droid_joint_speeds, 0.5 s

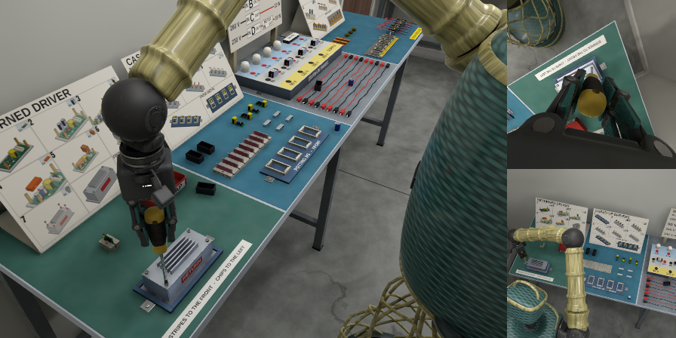R joints 126 -9 63 95 -51 -59 130, 563 312 216, -1 1 -100, 72 69 0, 31. Torso joints 636. Base. Camera 197 647 726, 37 -69 -62, -87 -49 3

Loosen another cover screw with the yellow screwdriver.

[-0.29, 0.12, 0.26, -0.01, -0.38, -0.29, -1.80, 0.77, 0.001, 0.000, 0.000, 0.000]
